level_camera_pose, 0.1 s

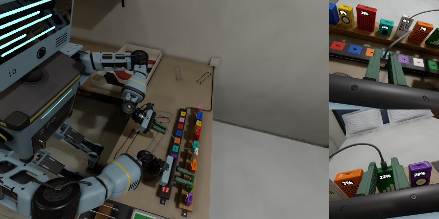R 167 653 216, 95 17 -25, -25 0 -97, 26. L 55 636 443, 88 44 -20, -23 1 -97, 14. Base. Camera 767, 7 73 68, 100 -9 0
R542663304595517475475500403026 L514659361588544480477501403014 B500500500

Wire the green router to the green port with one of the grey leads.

R539662305595518475475500403026 L514659361588544480477501403000
